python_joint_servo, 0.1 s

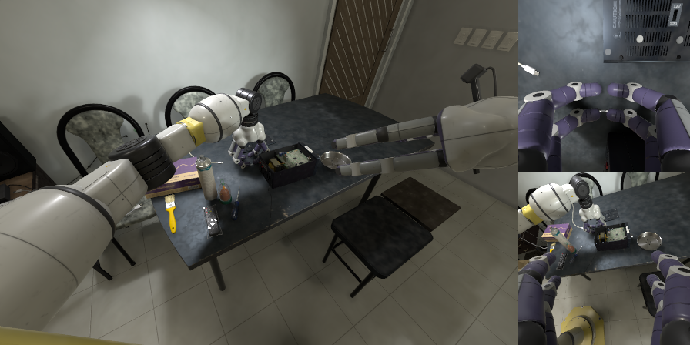R joints 76 66 -44 140 -96 74 -41, 578 -245 370, 58 49 -65, 50 -85 -19, 202, tips 29 -117 235, 29 116 235, -29 116 235, -29 -116 235. L joints 81 2 -72 36 -113 90 -25, 965 136 0, 6 3 -100, 55 -83 1, 10, tips 29 18 209, 29 -17 209, -29 -19 210, -29 19 210. Torso joints 547. Camera 154 8 659, 74 7 -67, 10 -100 0
right.servo_j([1.332, 1.147, -0.772, 2.439, -1.668, 1.297, -0.717])
right.gripper.move(0.202)
right.move_thumb(0.029, -0.117, 0.235)
right.move_index(0.029, 0.116, 0.235)
right.move_middle(-0.029, 0.116, 0.235)
right.move_ring(-0.029, -0.116, 0.235)
left.servo_j([1.407, 0.042, -1.264, 0.622, -1.964, 1.574, -0.437])
left.gripper.move(0.010)
left.move_thumb(0.029, 0.018, 0.209)
left.move_index(0.029, -0.017, 0.209)
left.move_middle(-0.029, -0.019, 0.210)
left.move_ring(-0.029, 0.019, 0.210)
torso.move(0.547)

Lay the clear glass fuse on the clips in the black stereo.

left.servo_j([1.412, 0.048, -1.264, 0.634, -1.963, 1.581, -0.431])
left.gripper.move(0.009)
left.move_index(0.029, -0.016, 0.209)
left.move_middle(-0.029, -0.016, 0.209)
left.move_ring(-0.029, 0.015, 0.209)
